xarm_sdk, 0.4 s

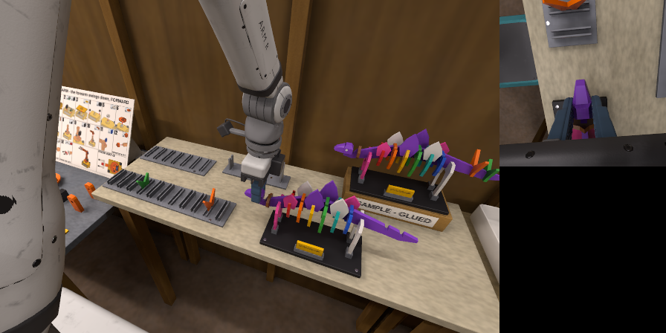R 483 -53 91, -1 4 -100, 100 0 -1, 21. Base. Camera 109 -178 471, 74 29 -61, 37 -93 1
arm.set_servo_cartesian([483.3, -52.6, 90.9, -179.5, -2.3, 90.1])
arm.set_gripper_position(166)
base.move(0.0, 0.0, 0.0)

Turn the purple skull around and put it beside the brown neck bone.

arm.set_servo_cartesian([483.4, -52.6, 87.7, -179.7, -2.3, 90.1])
arm.set_gripper_position(0)
base.move(0.1, 0.0, 0.0)
